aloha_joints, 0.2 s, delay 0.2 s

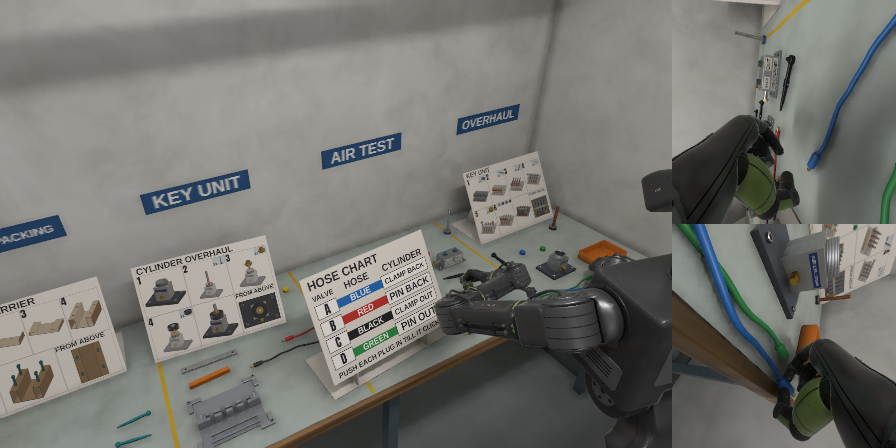R joints 34 46 -56 86 1 -67 36, 537 -411 4, 1 -63 -77, 100 2 0, 0, tips 17 38 106, 18 60 108, 6 45 62, -10 44 56, -22 42 51. L joints 54 22 -80 90 6 -91 45, 542 139 54, 12 59 -80, -98 19 0, 12, tips 17 -28 106, 17 -66 107, 6 -44 74, -10 -40 66, -21 -39 60. Torso joints 470. Base. Camera -473 761 1055, 84 -16 -52, -22 -97 -5
[0.940, 0.378, -1.400, 1.572, 0.108, -1.580, 0.780, 0.13, 0.017, -0.028, 0.106, 0.017, -0.066, 0.107, 0.006, -0.044, 0.074, -0.010, -0.040, 0.066, -0.021, -0.039, 0.060, 0.601, 0.808, -0.986, 1.494, 0.023, -1.171, 0.621, 0.00, 0.017, 0.038, 0.106, 0.018, 0.060, 0.108, 0.006, 0.045, 0.062, -0.010, 0.044, 0.056, -0.022, 0.042, 0.051, 0.470, 0.000, 0.000, 0.000]

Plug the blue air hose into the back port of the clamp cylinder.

[0.934, 0.364, -1.399, 1.550, 0.102, -1.585, 0.791, 0.13, 0.017, -0.027, 0.107, 0.017, -0.066, 0.107, 0.006, -0.044, 0.074, -0.010, -0.040, 0.066, -0.021, -0.039, 0.060, 0.601, 0.808, -0.986, 1.493, 0.022, -1.171, 0.621, 0.00, 0.018, 0.048, 0.101, 0.020, 0.051, 0.102, 0.006, 0.045, 0.063, -0.011, 0.044, 0.056, -0.022, 0.042, 0.051, 0.470, 0.000, 0.000, 0.000]
